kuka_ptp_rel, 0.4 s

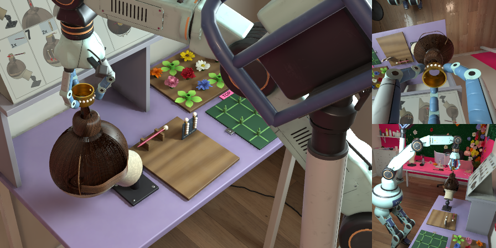R joints -33 31 48 -5 92 -27, 496 305 393, 0 0 -100, 50 86 0, 43, tips 0 -29 147, 26 15 146, -26 15 147. Torso joints 206. Base. Camera -351 687 1158, 58 -45 -68, -57 -82 5

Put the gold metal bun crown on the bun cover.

PTP_REL {A1 0.44, A2 -0.19, A3 2.82, A4 0.44, A5 -2.06, A6 1.83}
GRIP(28.2)
